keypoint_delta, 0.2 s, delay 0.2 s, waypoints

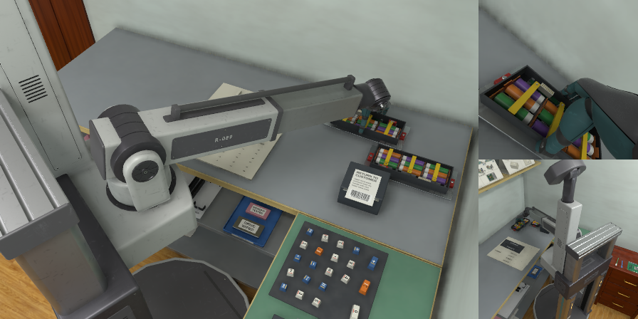R 416 1003 1103, -1 100 0, 47 1 88, 92, tips 19 -8 123, 22 102 120, 5 98 123, -12 98 119, -28 94 102. Base. Camera 1030, -2 73 68, 100 2 0

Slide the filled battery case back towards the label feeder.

R545502475508499513494499488t491540498i499484504m500491500r500494501l500500500 B500500500
